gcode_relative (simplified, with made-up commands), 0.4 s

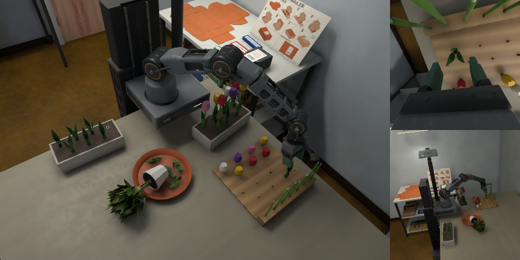R 647 255 133, 25 0 -97, 1 -100 0, 57. Base. Camera 895 -476 1058, -49 41 -77, 59 81 5

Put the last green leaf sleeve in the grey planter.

G91 G1 X1.2 Y0.4 Z-23.6
